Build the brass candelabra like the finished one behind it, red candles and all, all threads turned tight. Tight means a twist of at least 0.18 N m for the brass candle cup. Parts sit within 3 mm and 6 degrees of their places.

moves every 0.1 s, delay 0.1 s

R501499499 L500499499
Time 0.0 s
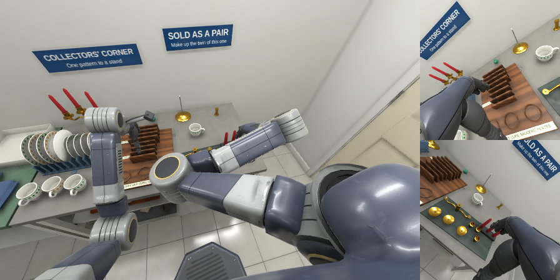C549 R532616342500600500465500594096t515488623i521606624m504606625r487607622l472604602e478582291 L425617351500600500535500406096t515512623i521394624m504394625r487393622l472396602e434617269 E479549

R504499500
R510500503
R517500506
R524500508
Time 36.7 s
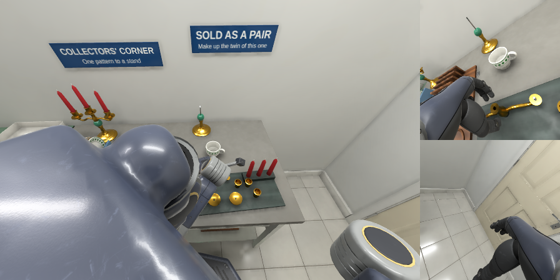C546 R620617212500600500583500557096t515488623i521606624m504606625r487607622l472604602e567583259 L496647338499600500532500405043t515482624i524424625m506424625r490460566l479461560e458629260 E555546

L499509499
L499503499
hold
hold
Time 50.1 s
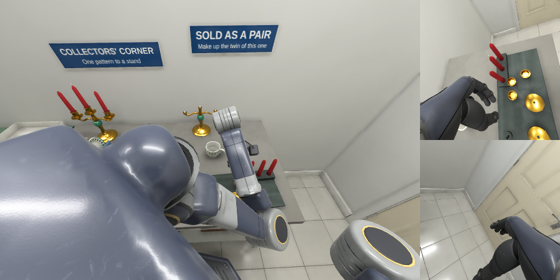C546 R620617212500600500582500557096t515488623i521606624m504606625r487607622l472604602e567582259 L521625338474595484421470447018t515470625i523437625m506437625r490460566l479461559e533610278 E555546

L505511484497518505500e500498484
L505511485498518504500e500497483
L505511485498518504500e503493481
L505511485498518505500e505489479
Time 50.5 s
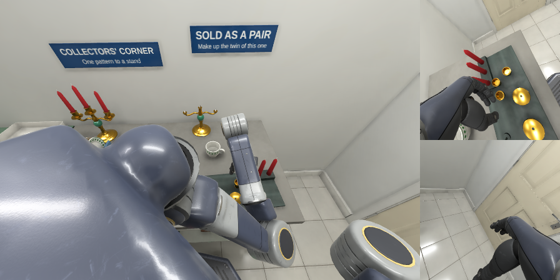C546 R620617212500600500583500556096t515488623i521606624m504606625r487607622l472604602e567583259 L523630332464593489412462471018t515470625i523437625m506437625r490460566l479461559e533609270 E555546

L505511485499518505500e504488478
L504511485499518505500e504487478
L504511485500518505500e502487478
L504511486500518505500e501486477
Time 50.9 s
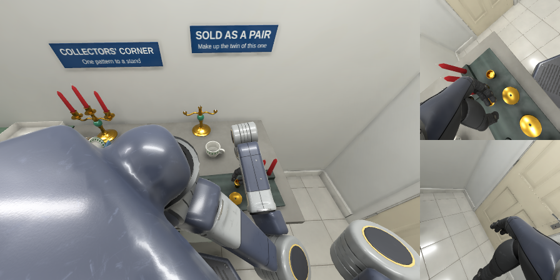C546 R620617212500600500582500557096t515488623i521606624m504606625r487607622l472604602e567583259 L525635325455589499411455497018t515470625i523437625m506437625r490460566l479461559e535604261 E555546

L504511486500518505500e501485477
L504511486501518505500e500484477
L504511487501518505500e497488478
L504511487501518505500e490498480
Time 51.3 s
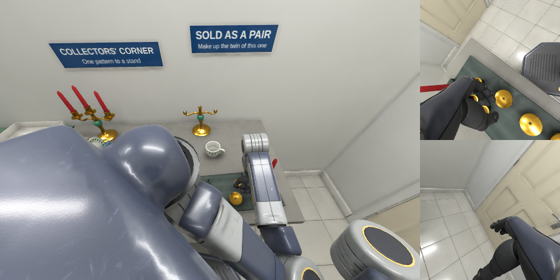C546 R620617212500600500582500557096t515488623i521606624m504606625r487607622l472604602e567583259 L527640320449585513417448521018t515470625i523437625m506437625r490460566l479461559e534597250 E555546

L503511487502518505500e483507481
L503511487502518505500e480511482
L503511487502518505500e480511484
L503511487503518504500e478510484
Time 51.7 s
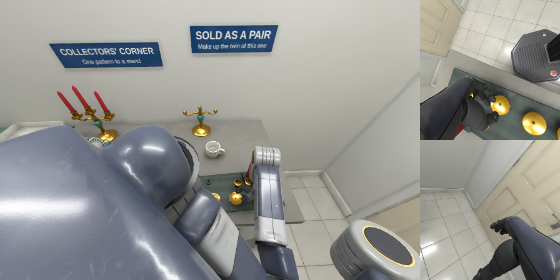C546 R620617212500600500583500557096t515488623i521606624m504606625r487607622l472604602e567583259 L529645315449580530431441540018t515470625i523437625m506437625r490460566l479461559e528599242 E555546

L503511488503518504500
L503511488503518504500
L502511488503518503500
L502511489503516503500
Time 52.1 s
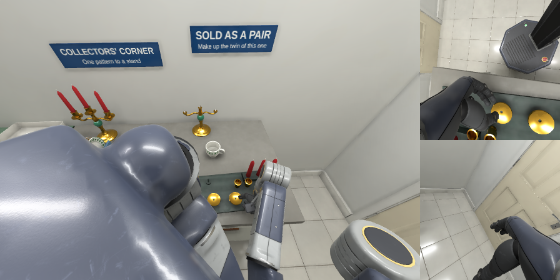C546 R620617212500600500583500557096t515488623i521606624m504606625r487607622l472604602e567583259 L531650310454575547448434554018t515470625i523437625m506437625r490460566l479461559e517604235 E555546

L501509490503514503500
L500506493502510501500
L500502497501504500500
L499500500
